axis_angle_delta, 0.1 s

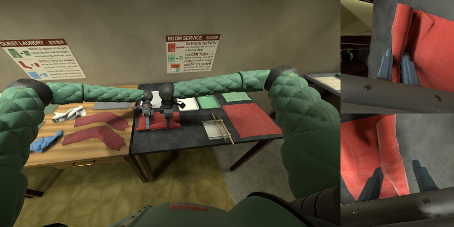R 605 -53 878, -6 0 -100, -100 2 6, 53. L 609 79 825, -79 2 -62, 62 -1 -79, 15. Base. Head -7 46. Camera 145 -10 1430, 68 -8 -72, -12 -99 0

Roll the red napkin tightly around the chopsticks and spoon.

right position: -0.6 0.5 0.1; rotation: -0.03 -1.00 0.00 8.2
left position: 0.0 0.0 0.0; rotation: -1.00 0.08 0.05 0.1; gripper: 1.2
base: 0.0 0.0 0.0
head: -0.1 0.0
